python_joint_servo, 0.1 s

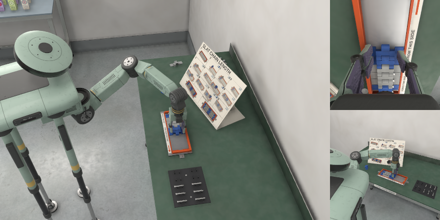R joints -15 112 84 93 67 94 -151, 653 -291 926, 0 0 -100, -95 31 0, 50. Torso joints 574. Base. Camera 70 -1339 2349, 30 61 -73, 90 -44 -1
arm.servo_j([-0.268, 1.962, 1.474, 1.620, 1.176, 1.645, -2.639])
arm.gripper.move(0.050)
torso.move(0.574)
base.move(0.000, 0.000, 0.000)

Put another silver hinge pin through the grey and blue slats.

arm.servo_j([-0.250, 1.977, 1.448, 1.583, 1.157, 1.676, -2.565])
arm.gripper.move(0.020)
